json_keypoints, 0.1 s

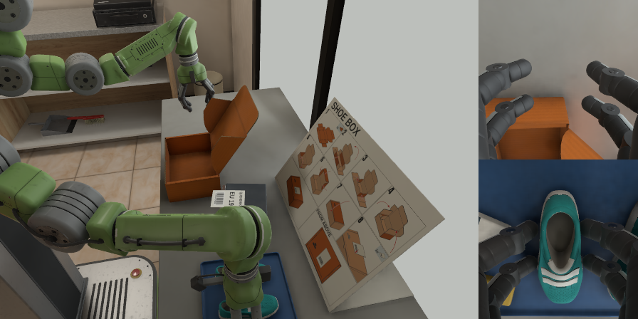R 517 -376 20, 0 1 -100, 1 100 1, 35, tips 18 -25 146, 18 26 146, -18 31 147, -18 -29 146. L 499 299 131, 8 0 -100, 100 1 8, 48, tips 18 32 147, 18 -31 147, -18 -31 146, -18 31 147. Base. Camera 467 -672 658, 13 76 -63, 98 -19 -2
{"right": {"points": [516.9, -376.5, 140.3, 516.2, -403.1, 20.2, 516.9, -348.5, 20.5], "thumb": [18.3, -24.6, 146.4], "index": [18.4, 25.9, 146.4], "middle": [-18.4, 31.3, 146.8], "ring": [-18.4, -28.5, 146.3]}, "left": {"points": [488.4, 299.4, 250.1, 532.2, 299.4, 133.4, 464.9, 299.0, 127.7], "thumb": [18.2, 32.0, 146.9], "index": [18.4, -31.5, 146.8], "middle": [-18.4, -31.4, 146.3], "ring": [-18.4, 31.5, 146.6]}, "base": [0.0, 0.0, 0.000]}

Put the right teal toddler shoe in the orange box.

{"right": {"points": [516.5, -376.6, 146.4, 515.9, -392.5, 26.3, 516.3, -359.4, 26.5], "thumb": [18.3, -15.6, 143.4], "index": [18.4, 10.9, 142.4], "middle": [-18.4, 14.3, 142.8], "ring": [-18.4, -12.5, 142.3]}, "left": {"points": [488.6, 299.4, 250.1, 532.3, 299.3, 133.4, 465.0, 298.9, 127.7], "thumb": [18.2, 31.4, 146.9], "index": [18.4, -31.0, 146.8], "middle": [-18.4, -31.7, 146.4], "ring": [-18.4, 31.7, 146.6]}, "base": [-0.1, 0.1, 0.000]}
